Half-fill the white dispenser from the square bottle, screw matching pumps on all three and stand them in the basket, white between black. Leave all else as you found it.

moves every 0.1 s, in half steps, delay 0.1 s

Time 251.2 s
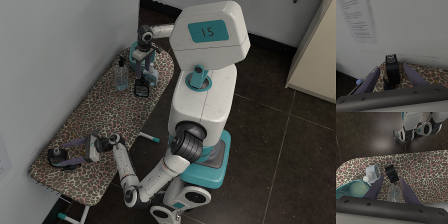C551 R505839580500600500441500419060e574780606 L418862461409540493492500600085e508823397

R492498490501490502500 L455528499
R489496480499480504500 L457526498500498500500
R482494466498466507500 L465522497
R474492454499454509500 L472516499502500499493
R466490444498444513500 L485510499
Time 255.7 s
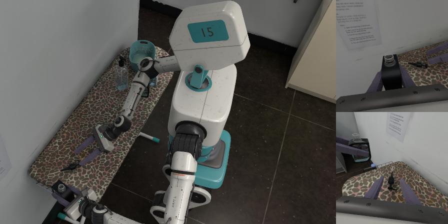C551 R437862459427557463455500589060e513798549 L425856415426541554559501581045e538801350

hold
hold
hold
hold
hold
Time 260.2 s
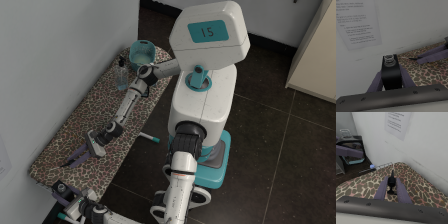C551 R428864455427557463457503590029e511797542 L425856415426541554559500581045e538801350

R522434526466518482500 L501500502
R526448533459522480500 L507500519498502501500
R528458537458524476500 L513500538496504501500
R527466535460524476500 L520500552492506503500
R526470533462522477500 L523500560492508503500e437446488
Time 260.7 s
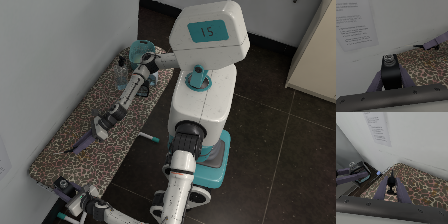C551 R435850463430558457478539589029e514796556 L426857421427541555561503579045e535798349

R526470533461522478500 L525502561491508503500e449468500
R529466536459524474500 L529504572491508503500e455486509
R530464538459526472500 L532504574489508504500e457498517
R530466538459524472500 L532506576488510502500
R530468538458524470500 L531504578490510501500
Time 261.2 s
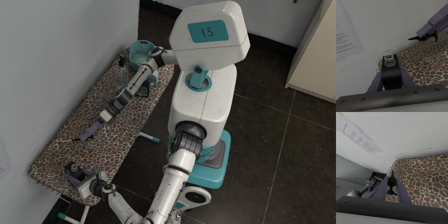C551 R443841473434557451511572569029e523799570 L434858440429544555566512574045e520790349

R530470538460524469500 L531504578491510503500
R530468538462524469500 L531504578489510504500
R530470538461526467500 L531502578489510504500
R530470538461526467500 L531502578491510505500
R529470536461524467500 L531502578491510505500
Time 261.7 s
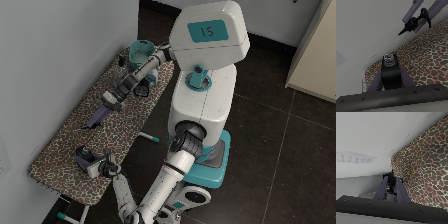C551 R452831485439556444551582526029e537800584 L443859464433547557572523565045e509798360

R529472536460522465500 L529502577491508503500
R530472538462524464500 L529504577491508503500
R531474540464524464500 L530504576491510503500
R530474538464522464500 L530502576491510503500
R530474538464522464500 L530502576491510505500
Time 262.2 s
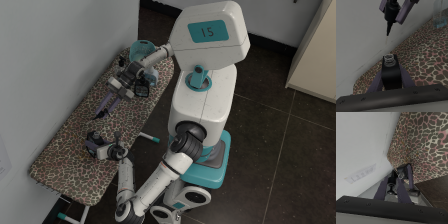C551 R460824495444555438576564488029e546797592 L450860484436550558576531557045e503805371

R530476538466524463500 L530504576491510505500
R530476538465524461500 L524502564492508503500
R530476538467522460500 L518500547494506502500
R529478536468520462500 L512500528
R529480535471520464500
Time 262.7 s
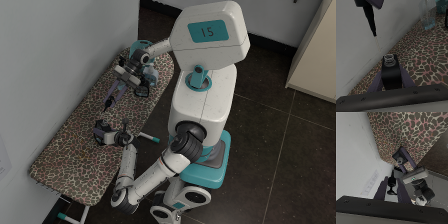C551 R468817506449553432586523454029e558791600 L457861501438552559579537549045e497811387

R521492524478516472500 L501500502
R511510513488508485500
R504516505494502494500
hold
hold
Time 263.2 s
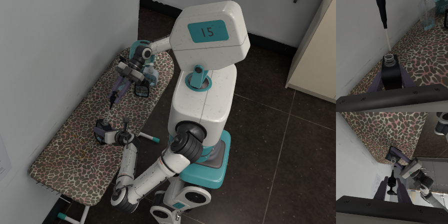C551 R472818511452551429583500444029e565788603 L457861502438552559579537549045e497811388

hold
R500500500
hold
hold
hold
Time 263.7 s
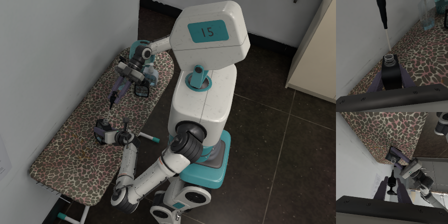C551 R472818511452551429583500445029e565788603 L457861501438552559579537549045e497811388

hold
hold
hold
hold
L500498500
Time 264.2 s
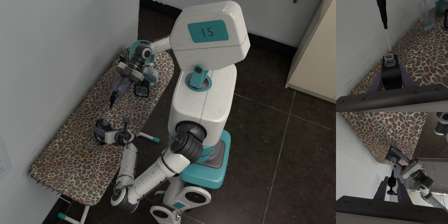C551 R472818511452551429583500445029e565788603 L457861501438552559579537549045e497811388

hold
hold
hold
hold
hold
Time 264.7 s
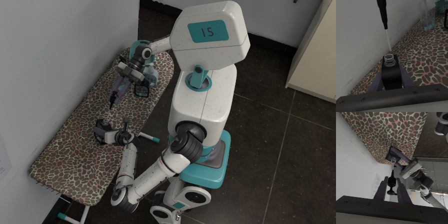C551 R472818511452551429583500445029e565788603 L457861501438552559579537549045e497811388

hold
hold
hold
hold
hold
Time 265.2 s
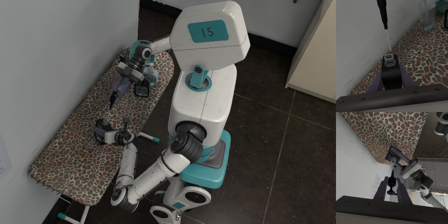C551 R472818511452551429583500445029e565788603 L457861501438552559579537549045e497811388

hold
hold
hold
hold
hold
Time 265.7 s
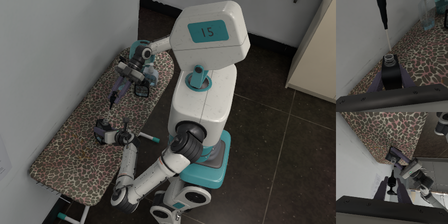C551 R472818511452551429583500445029e565788603 L457861501438552559579537549045e497811388

hold
hold
R494506496498500501500
R489516491
R487528487498502501500
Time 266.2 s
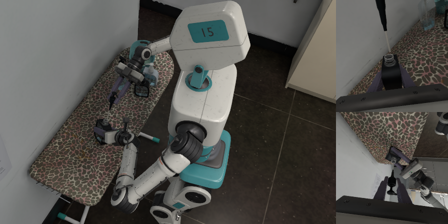C551 R471819510452551428583500445029e564790602 L457861501438552559579537549045e497811388

R489536487498502501500
R491540486
R490542484
R490544484
R488542485
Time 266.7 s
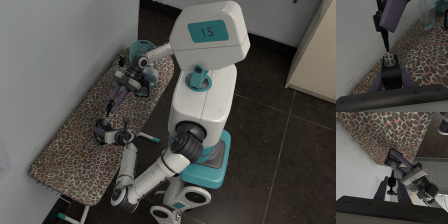C551 R468830506452550428583500444029e562797598 L457861501438552559579537549045e497811388

R491538486
R494532489
R496518495
hold
R500500500
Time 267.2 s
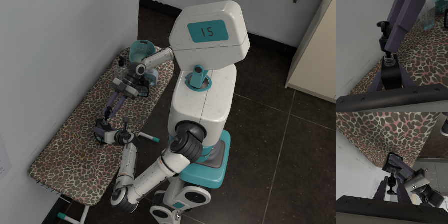C551 R466837503452550428583500444029e560800595 L457861502438552559579537549045e497811388

hold
hold
hold
hold
hold
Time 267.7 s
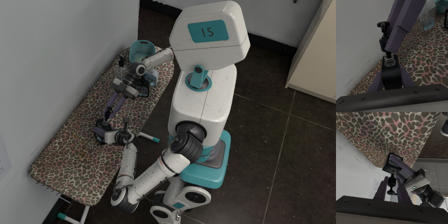C551 R466837503452550428583500444029e560800595 L457861501438552559579537549045e497811388

hold
hold
hold
hold
hold
